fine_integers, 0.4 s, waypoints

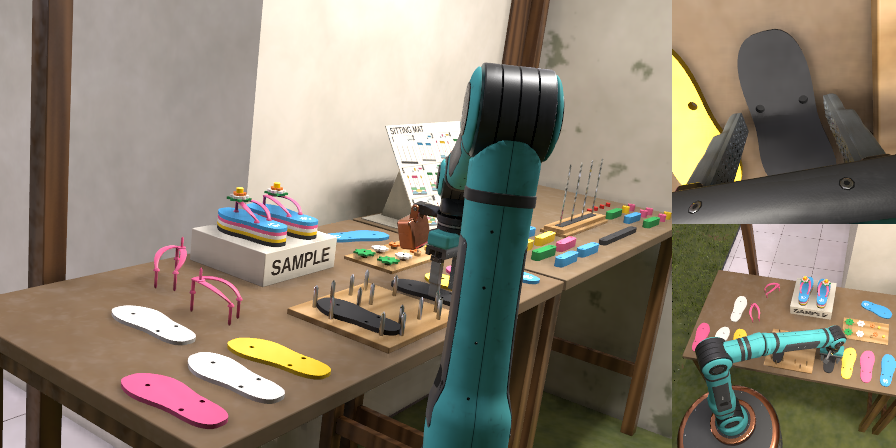R 515 -348 25, 0 0 -100, -31 95 0, 66. Camera -636 732 526, 80 -55 -25, -54 -83 11
51465,-34760,2474,-5006,31010,52,6629

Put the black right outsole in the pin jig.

51438,-34698,1326,-5026,31016,74,5828
